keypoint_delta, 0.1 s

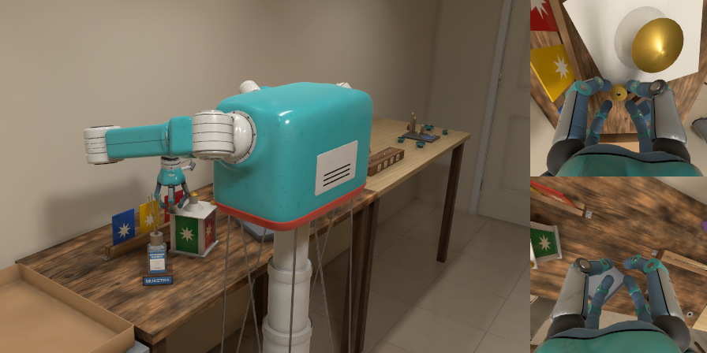R -91 561 1871, -26 95 18, 86 14 49, 24, tips 0 -19 123, 19 0 123, 0 19 123, -19 0 123. L -269 667 1595, 0 100 1, 99 0 10, 32, tips 0 23 123, 23 0 123, 0 -22 123, -23 0 123. Base. Camera 829, 1 33 94, 100 -3 0

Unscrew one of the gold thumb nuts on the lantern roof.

R500500500496499498504501502i500500500m500500501r500500500 L499500500501501471501501526t500500500i499500500m500500500r500500500 B500500500
